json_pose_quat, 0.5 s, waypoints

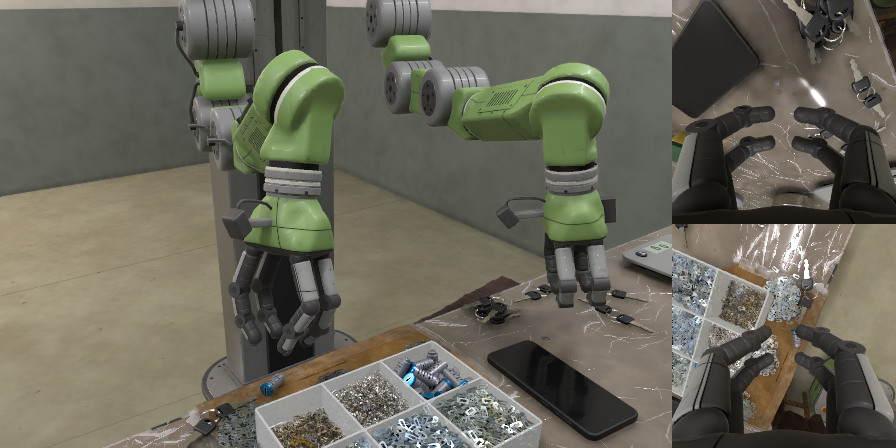R 581 -354 844, 18 -23 -96, -92 -39 -9, 25, tips 18 -21 146, 18 21 146, -18 20 146, -18 -21 146. L 681 23 814, 15 8 -99, -73 68 -6, 18, tips 18 17 131, 18 -17 131, -18 -17 131, -18 17 131. Camera 1055 -592 1185, -77 51 -38, 55 84 0
{"right": {"position": [0.581, -0.354, 0.844], "rotation": [0.043, 0.820, -0.552, 0.141], "gripper": 0.025, "thumb": [0.018, -0.021, 0.146], "index": [0.018, 0.021, 0.146], "middle": [-0.018, 0.020, 0.146], "ring": [-0.018, -0.021, 0.146]}, "left": {"position": [0.681, 0.023, 0.814], "rotation": [0.085, -0.398, 0.913, 0.004], "gripper": 0.018, "thumb": [0.018, 0.017, 0.131], "index": [0.018, -0.017, 0.131], "middle": [-0.018, -0.017, 0.131], "ring": [-0.018, 0.017, 0.131]}}

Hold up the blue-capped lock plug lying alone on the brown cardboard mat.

{"right": {"position": [0.580, -0.383, 0.834], "rotation": [0.077, 0.848, -0.508, 0.129], "thumb": [0.018, -0.020, 0.146], "middle": [-0.018, 0.021, 0.147]}, "left": {"position": [0.687, 0.008, 0.791], "rotation": [0.063, -0.375, 0.924, 0.025], "index": [0.018, -0.016, 0.131], "middle": [-0.018, -0.016, 0.131], "ring": [-0.018, 0.016, 0.131]}}
